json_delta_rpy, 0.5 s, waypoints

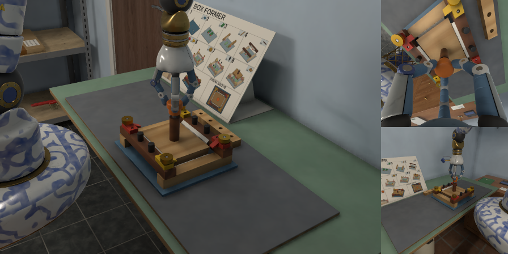R 447 -8 165, 0 -1 -100, 50 -87 1, 31, tips 0 -24 146, 21 12 146, -20 11 146. Base. Camera 1 -744 609, 48 71 -51, 84 -54 3

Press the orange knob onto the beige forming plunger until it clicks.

{"arm": {"position": {"x": 0.4, "y": 0.2, "z": -13.5}, "rotation": {"roll": 0.0, "pitch": -0.2, "yaw": 0.0}, "grip": 0.12, "thumb": {"thumb_x": 0.0, "thumb_y": 24.3, "thumb_z": -12.4}, "index": {"index_x": -30.5, "index_y": -17.3, "index_z": -20.1}, "middle": {"middle_x": 29.3, "middle_y": -18.6, "middle_z": -20.0}}, "base": {"forward": 0.0, "left": -0.1, "turn_left": 0.0}}
